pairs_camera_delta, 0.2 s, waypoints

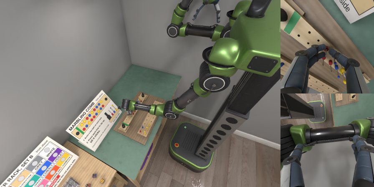R 422 -479 849, 10 65 76, -83 -37 42, 126, tips 0 -75 146, 12 74 147, -12 74 147. L -101 176 1235, 9 65 75, -21 -73 65, 6, tips 0 12 145, 12 -12 146, -12 -11 146. Base. Camera 1898, -9 -65 -76

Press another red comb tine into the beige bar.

R: position x=+0 y=+0 z=+0 rotation rx=+0.0 ry=+0.0 rz=+0.0 | L: position x=+2 y=-26 z=-36 rotation rx=+0.0 ry=+0.0 rz=-0.1 grip=+7 thumb thumb_x=+0 thumb_y=+4 thumb_z=+0 index index_x=+0 index_y=-2 index_z=+0 middle middle_x=+0 middle_y=-3 middle_z=+0 | base forward=+0 left=+0 turn_left=+0.0
